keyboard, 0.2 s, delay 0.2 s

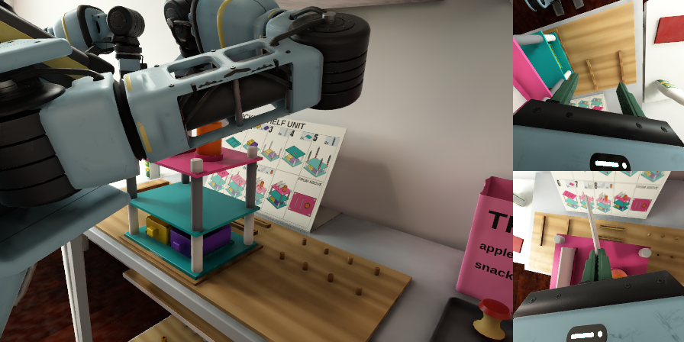R -93 97 765, 14 87 48, 95 3 -32, 3. L -332 119 934, 0 100 -1, -38 1 92, 70. Base. Camera 417, 1 29 96, 100 -5 0

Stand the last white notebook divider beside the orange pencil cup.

R> a25 f1 s20 e4 x3
